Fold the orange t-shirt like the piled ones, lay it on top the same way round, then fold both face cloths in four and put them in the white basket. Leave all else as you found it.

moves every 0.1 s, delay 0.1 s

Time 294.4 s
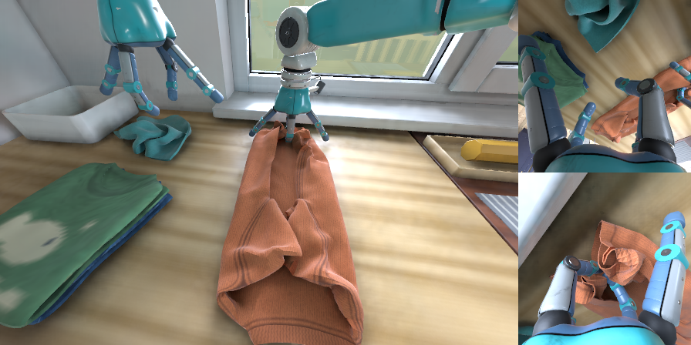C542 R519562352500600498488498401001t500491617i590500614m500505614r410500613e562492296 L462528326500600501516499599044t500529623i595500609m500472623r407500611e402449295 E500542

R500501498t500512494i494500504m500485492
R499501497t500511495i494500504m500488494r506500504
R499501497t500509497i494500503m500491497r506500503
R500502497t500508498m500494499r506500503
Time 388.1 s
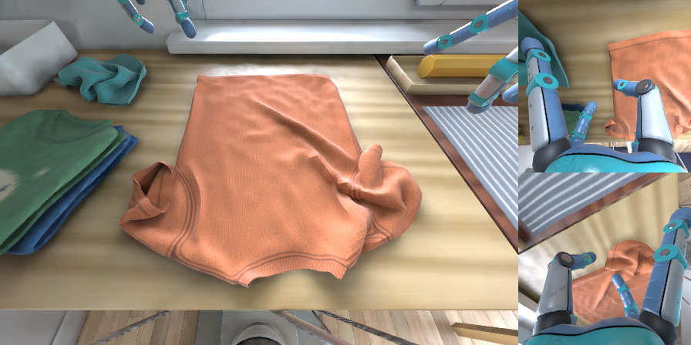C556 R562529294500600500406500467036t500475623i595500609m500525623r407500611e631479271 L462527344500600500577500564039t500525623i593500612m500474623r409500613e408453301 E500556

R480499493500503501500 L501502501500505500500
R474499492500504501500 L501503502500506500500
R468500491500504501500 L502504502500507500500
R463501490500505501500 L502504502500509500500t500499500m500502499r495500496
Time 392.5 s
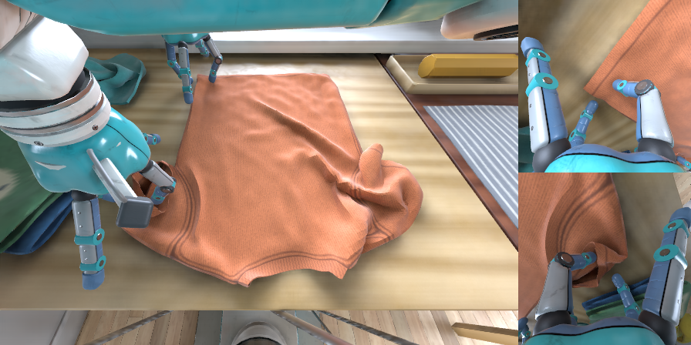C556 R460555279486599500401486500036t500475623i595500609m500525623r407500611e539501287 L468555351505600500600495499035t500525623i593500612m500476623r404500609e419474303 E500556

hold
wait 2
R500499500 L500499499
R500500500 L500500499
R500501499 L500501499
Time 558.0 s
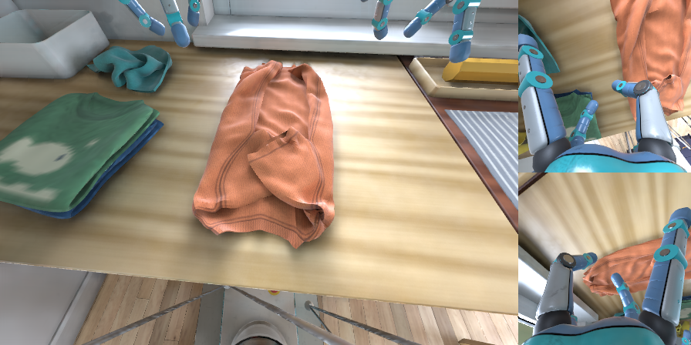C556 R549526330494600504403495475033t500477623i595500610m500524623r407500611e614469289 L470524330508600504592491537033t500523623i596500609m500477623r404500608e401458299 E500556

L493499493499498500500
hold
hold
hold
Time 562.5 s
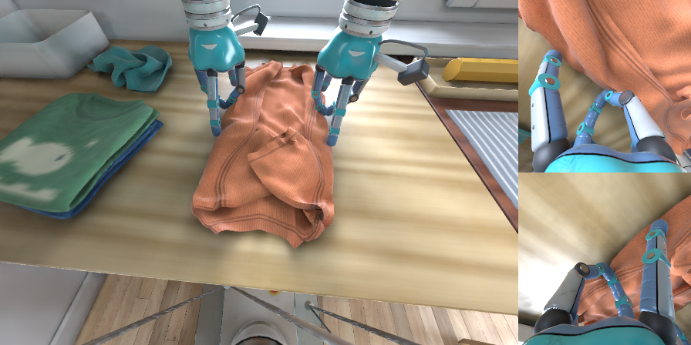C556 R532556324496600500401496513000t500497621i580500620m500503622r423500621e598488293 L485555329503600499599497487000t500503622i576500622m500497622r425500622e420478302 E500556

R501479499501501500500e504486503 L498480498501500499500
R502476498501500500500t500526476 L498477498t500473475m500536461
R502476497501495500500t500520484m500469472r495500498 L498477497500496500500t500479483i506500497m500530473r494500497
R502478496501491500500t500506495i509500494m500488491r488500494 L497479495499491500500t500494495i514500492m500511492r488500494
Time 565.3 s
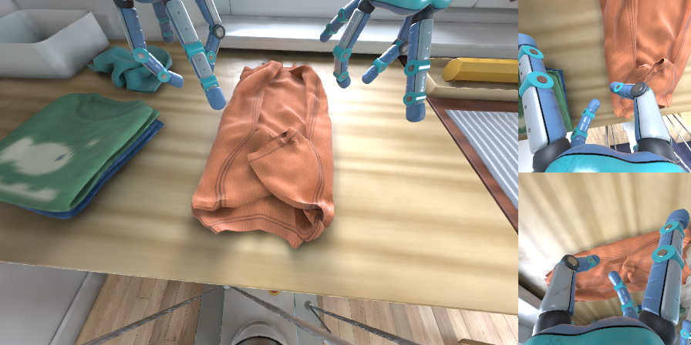C556 R534535315495600501405495471022t500482623i593500611m500518623r404500608e605476293 L479531311507600500587494549025t500519623i596500608m500481623r404500609e405462301 E500556

R493513514500515499500t500501500m500499500
R494514512499515499500
R495515511499514499500
R496515510500513499500
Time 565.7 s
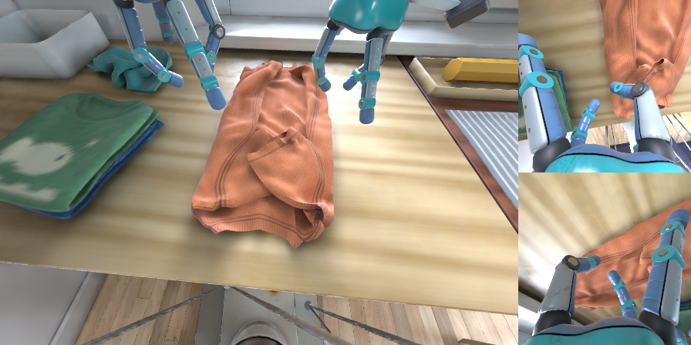C556 R531542321497600500400497493020t500483623i593500611m500517623r404500608e599480295 L479531311507600500587494549025t500519623i596500608m500481623r404500609e405462301 E500556

R497517508500510500500
R498519506500507500500
R497519504500505500500
R498516504501504500500
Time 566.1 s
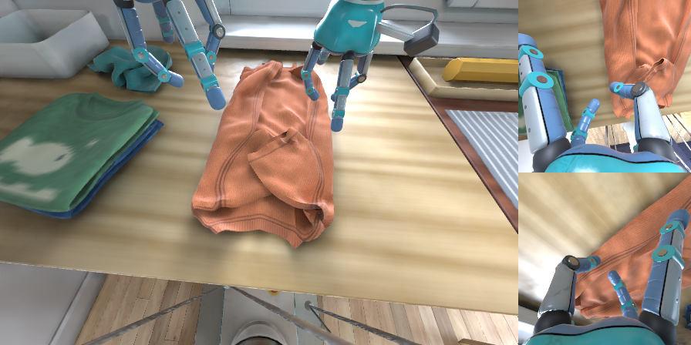C556 R530550325498600499400498509020t500483623i593500611m500517623r404500608e595485295 L479531311507600500587494549025t500519623i596500608m500481623r404500609e405462301 E500556

R499513502501503500500
R500509501500503500500
R499504500
hold
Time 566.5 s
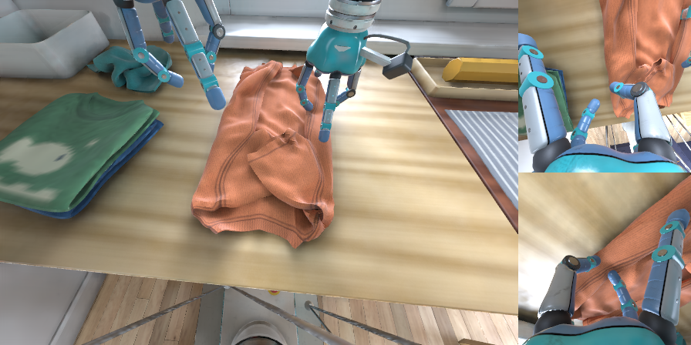C556 R529556327498600500401498514020t500483623i593500611m500516623r404500608e594489295 L479531311507600500587494549025t500519623i596500608m500481623r404500609e405462301 E500556

R500499499
hold
Rm500501500
hold
Rm500502501
hold
R500500499
hold
hold
hold
Rm500502501
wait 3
Rt500503499m500496499
Rt500509496i501500499m500487494r502500502
R499499499t500517490i498500501m500476485r504500503
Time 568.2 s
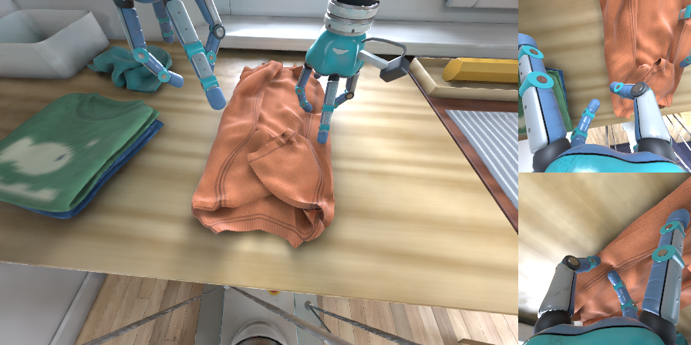C556 R529557327498600500401498515019t500483623i594500611m500516623r404500608e593489295 L479531311507600500587494549025t500519623i596500608m500481623r404500609e405463301 E500556

Rt500522485i496500503m500470476r505500504
R498499500t500520485i496500503m500473476r505500504
Rt500521485i497500502m500473476r505500504
R499500499t500521484i498500501m500473475r505500504
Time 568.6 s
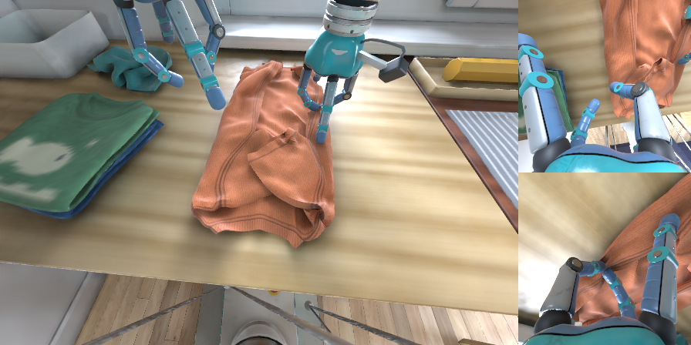C556 R528557327498600500401498515000t500492619i587500616m500505617r409500612e593489295 L479531311507600500587494549025t500519623i596500608m500481623r404500609e405462301 E500556

R499500499t500522483m500472474r506500504
R499500499t500522482i501500499m500471473r506500504
R499499499r506500503
R499499499t500523482i503500498r506500503
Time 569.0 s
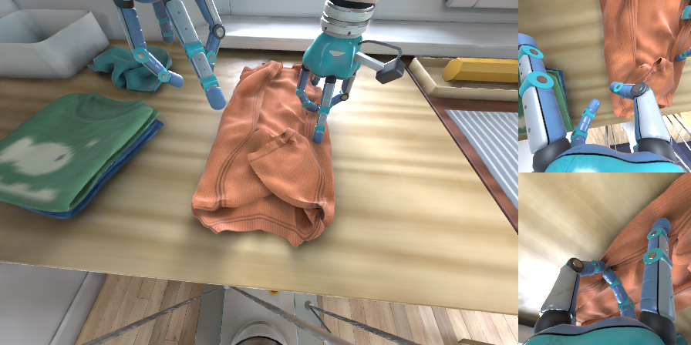C556 R528557327498600500401498515000t500492620i582500619m500505618r414500616e592489295 L479531311507600500587494549025t500519623i596500608m500481623r404500609e405462301 E500556

R498500500r506500503
hold
R499499499t500523481r504500502
R500499499r504500502
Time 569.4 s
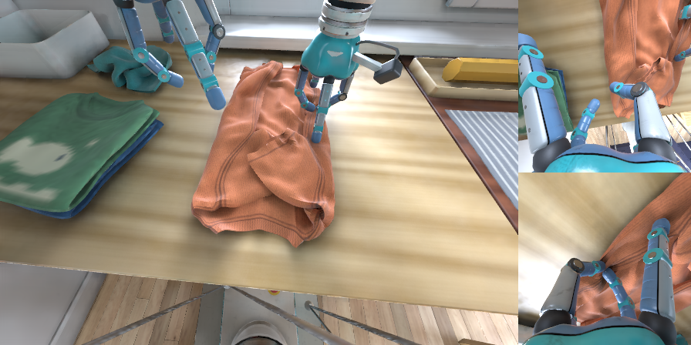C556 R527557327498600500401498515000t500492620i582500619m500505618r419500619e592489295 L479531311507600500587494549025t500519623i596500608m500481623r404500609e405463301 E500556

hold
hold
R500500499r503500502
hold
Rr504500502
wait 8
R500497499500500500500
R500495499
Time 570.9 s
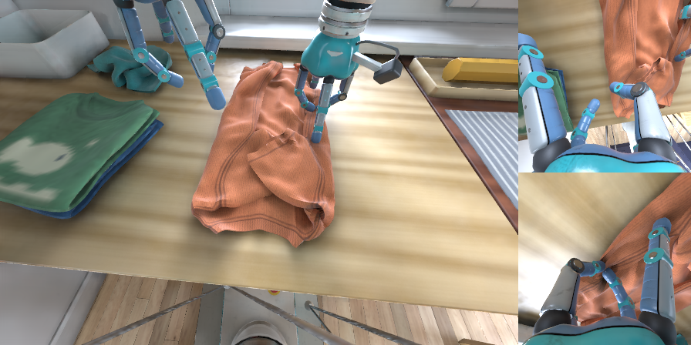C556 R527557327498600500401498515000t500492620i583500619m500505618r422500620e592489295 L479531311507600500587494549025t500519623i596500608m500481623r404500609e405462301 E500556

R499493499
R498491499
R497490500m500471472
R496491501
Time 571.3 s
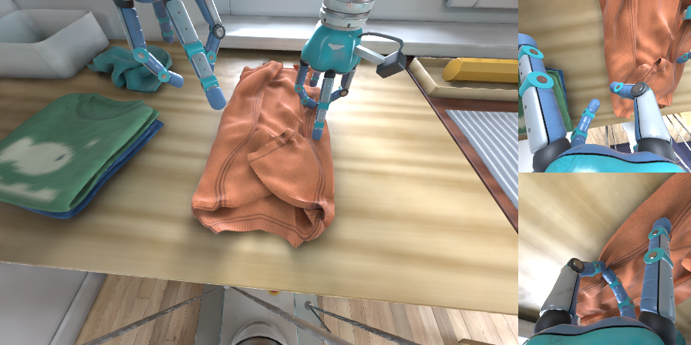C556 R527555327498600500401498514000t500492620i583500619m500505618r424500622e592488295 L479531311507600500587494549025t500519623i596500608m500481623r404500609e405463301 E500556

R495492500
R494494500
R492496500
R491497501
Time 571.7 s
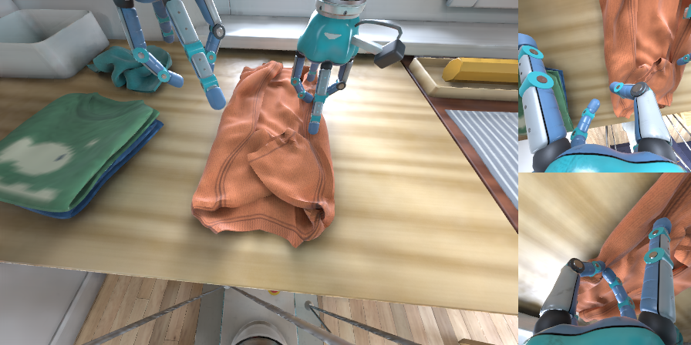C556 R524552327498600500401498515000t500492620i583500619m500505618r424500622e591487296 L479531311507600500587494549025t500519623i596500608m500481623r404500609e405462301 E500556

R491498501
R492499500
R493501500
R494503500
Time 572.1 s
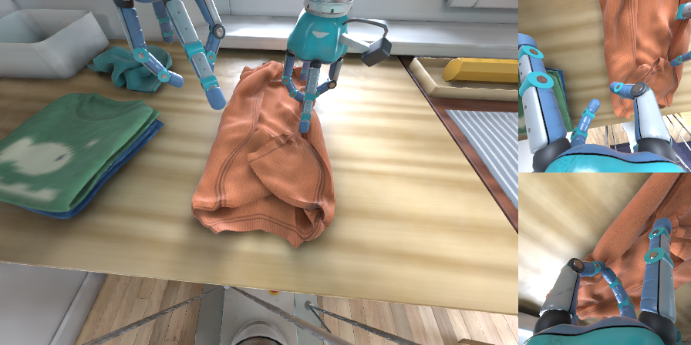C556 R521552328498600500401498515000t500492620i583500619m500505618r424500622e587487297 L479531311507600500587494549025t500519623i596500608m500481623r404500609e405462301 E500556

R496503500
R498503499
R499501499
hold
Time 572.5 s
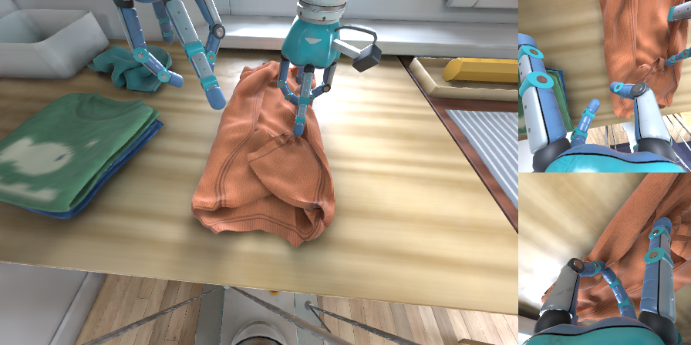C556 R519554328498600500401498515000t500492620i583500619m500505618r424500622e585488297 L479531311507600500587494549025t500519623i596500608m500481623r404500609e405462301 E500556

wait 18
R498499500
R497500500t500519485i504500497m500475478r497500499
R496500499t500507495m500490493r488500494
R496500499t500493502i509500493m500509503r485500491
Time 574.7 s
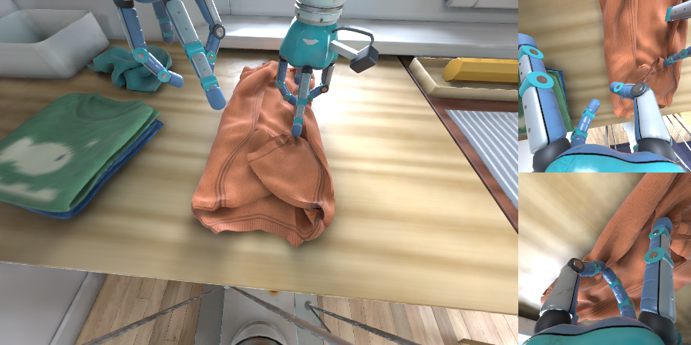C556 R519554328498600500401498514000t500492620i583500619m500505618r424500621e584489297 L479531311507600500587494549025t500519623i596500608m500481623r404500609e405462301 E500556

R495499500t500488503m500515505r484500489
R495498500t500488504i508500494m500516506
R496497499t500492502m500511503r493500495
R498496499m500505501
